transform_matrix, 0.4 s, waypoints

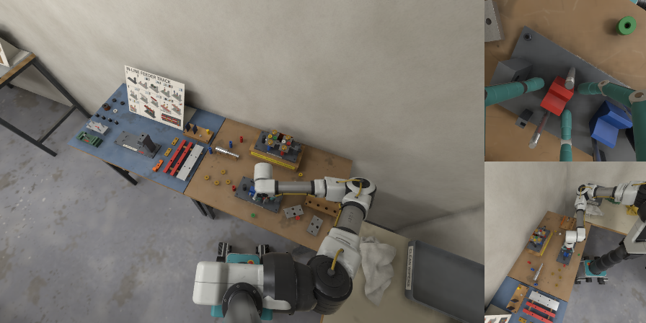R 413 -100 37, -2 -10 -99, 34 93 -10, 47, tips 0 -39 200, 21 14 199, -21 14 199. Base. Camera 40 -4 1171, 45 3 -89, 5 -100 0
matrix: -0.939 0.343 -0.022 0.413 0.343 0.934 -0.100 -0.100 -0.014 -0.102 -0.995 0.037; gripper: 0.047; thumb: 0.000 -0.039 0.200; index: 0.021 0.014 0.199; middle: -0.021 0.014 0.199
base: 0.000 0.000 0.000

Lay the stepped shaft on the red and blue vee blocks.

matrix: -0.939 0.343 -0.023 0.413 0.343 0.934 -0.100 -0.100 -0.013 -0.102 -0.995 0.038; gripper: 0.044; thumb: 0.000 -0.037 0.200; index: 0.020 0.013 0.200; middle: -0.021 0.013 0.200
base: 0.000 0.000 0.001
